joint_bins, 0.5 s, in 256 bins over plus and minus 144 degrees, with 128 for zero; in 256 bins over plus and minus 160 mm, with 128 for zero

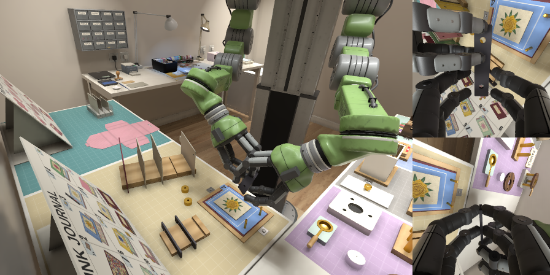R joints -11 -1 53 47 73 -99 -50, 559 70 169, 11 71 -70, -7 71 70, 0, tips 18 -8 146, 18 7 146, -18 7 146, -18 -7 146. L joints 7 15 53 23 81 -109 -64, 618 82 173, 9 -71 -70, 7 71 -70, 29, tips 18 22 147, 18 -23 146, -18 -23 146, -18 23 147. Torso joints 793. Base. Camera 1017 189 518, -76 -42 -49, -51 86 5

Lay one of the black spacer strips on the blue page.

128 128 128 128 128 128 128 0 128 128 128 128 128 128 128 128 128 128 128 128 128 128 128 128 128 128 128 5 128 118 125 128 140 125 128 138 125 128 116 125 128 128 128 128
